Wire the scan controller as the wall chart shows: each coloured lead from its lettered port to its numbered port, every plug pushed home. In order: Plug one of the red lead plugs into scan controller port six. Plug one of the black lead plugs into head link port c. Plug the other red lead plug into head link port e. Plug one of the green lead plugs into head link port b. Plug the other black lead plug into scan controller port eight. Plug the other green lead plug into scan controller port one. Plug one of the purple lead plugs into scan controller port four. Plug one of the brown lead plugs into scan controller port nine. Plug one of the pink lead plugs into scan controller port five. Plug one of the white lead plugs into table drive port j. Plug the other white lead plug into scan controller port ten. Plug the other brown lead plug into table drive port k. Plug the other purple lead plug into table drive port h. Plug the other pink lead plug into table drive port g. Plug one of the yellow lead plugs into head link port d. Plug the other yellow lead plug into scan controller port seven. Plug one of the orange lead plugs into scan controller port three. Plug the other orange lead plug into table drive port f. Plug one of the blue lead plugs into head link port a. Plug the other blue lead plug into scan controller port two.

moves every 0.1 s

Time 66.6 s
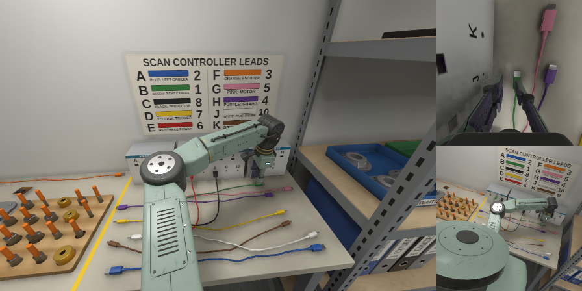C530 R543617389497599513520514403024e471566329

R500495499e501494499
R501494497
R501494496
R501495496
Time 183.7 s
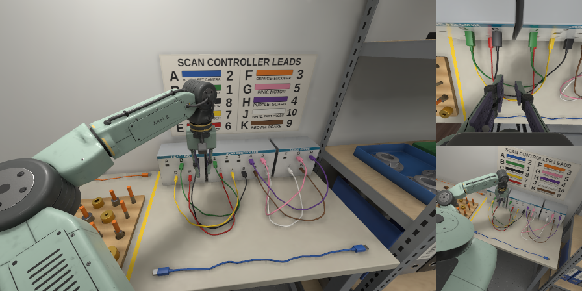C530 R490587364499600503599500513022e434548294

R494500500500504500510
R486500501500509501500
R473501502500517502500
R462502502500524503500e487510489
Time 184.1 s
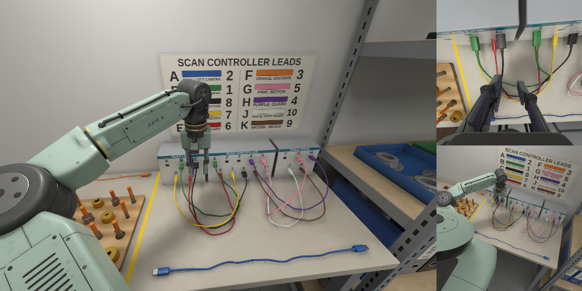C530 R484587365498600504600502499032e432550293

R453502502500529503500e484512484
R451501502501532503500e485513485
R449501503501533504500e485514483
R449501503502533504500e486510481
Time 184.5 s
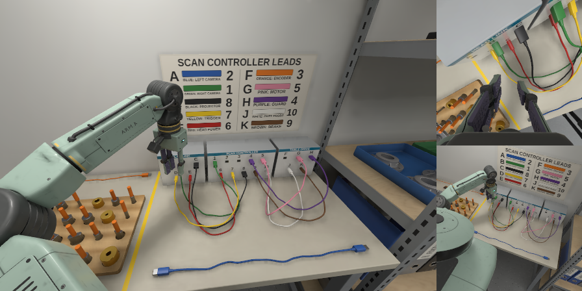C530 R466588366497600505592505461032e426556286

R450502504502533504500e489500479
R451502508503533503500e491500482
R454501517503533503500e495507493
R457501527503533503500e500511506
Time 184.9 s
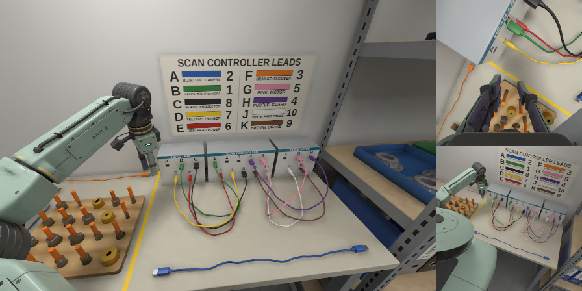C530 R442589369496599512558512420032e422558280

R466501537504533502500e507508521
R472500542504532502500e512506527
R467501544503525502500e518504533
R462505540502515501500e522502534
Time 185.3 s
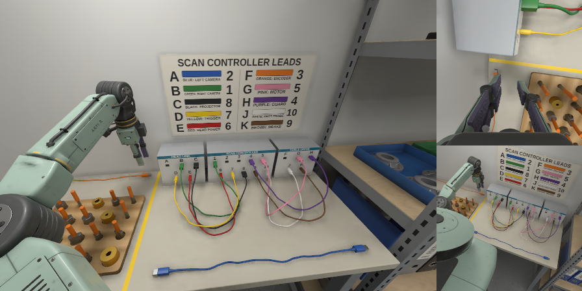C530 R427589386501599516518516403032e427561291

R464523532502507501500
R473542523
R487545515
R497537510
